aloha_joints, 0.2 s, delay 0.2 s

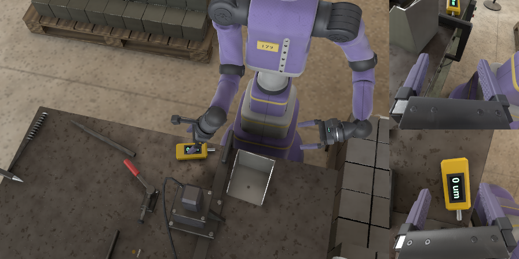R joints 11 -7 -1 104 143 99 63, 339 -217 101, 16 -49 -86, -95 -31 0, 68. L joints -16 26 9 97 105 -79 84, 245 137 114, 24 -94 -25, -97 -26 3, 68. Torso joints 399. Camera 858 48 1310, -41 -19 -89, -27 96 -8
[-0.284, 0.456, 0.160, 1.689, 1.829, -1.374, 1.469, 1.00, 0.198, -0.124, -0.021, 1.813, 2.496, 1.734, 1.105, 1.00, 0.399]

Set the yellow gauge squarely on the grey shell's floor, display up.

[-0.297, 0.480, 0.155, 1.727, 1.851, -1.350, 1.487, 1.00, 0.205, -0.126, -0.022, 1.845, 2.490, 1.758, 1.087, 1.00, 0.382]
